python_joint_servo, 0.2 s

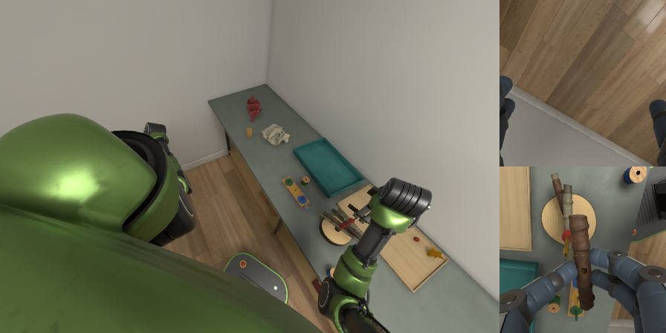R joints -6 10 131 -15 -107 -164, 481 -201 278, -6 2 -100, -95 32 7, 9, tips 0 -13 145, 12 13 146, -12 13 147. L joints 62 32 63 -38 -112 -71, 283 730 93, 0 0 -100, -100 0 0, 126, tips 0 75 145, 12 -74 147, -12 -74 147. Torso joints 681. Base. Camera 94 40 876, 48 30 -83, 53 -85 0
right.servo_j([-0.102, 0.181, 2.290, -0.256, -1.873, -2.865])
right.gripper.move(0.009)
right.move_thumb(0.000, -0.013, 0.145)
right.move_index(0.012, 0.013, 0.146)
right.move_middle(-0.012, 0.013, 0.147)
left.servo_j([1.079, 0.563, 1.092, -0.655, -1.947, -1.235])
left.gripper.move(0.126)
left.move_thumb(0.000, 0.075, 0.145)
left.move_index(0.012, -0.074, 0.147)
left.move_middle(-0.012, -0.074, 0.147)
torso.move(0.681)
base.move(0.000, 0.000, 0.000)

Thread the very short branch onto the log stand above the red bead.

right.servo_j([-0.096, 0.183, 2.284, -0.250, -1.868, -2.866])
right.gripper.move(0.000)
right.move_thumb(0.000, 0.001, 0.139)
right.move_index(0.012, 0.000, 0.141)
right.move_middle(-0.012, 0.000, 0.142)
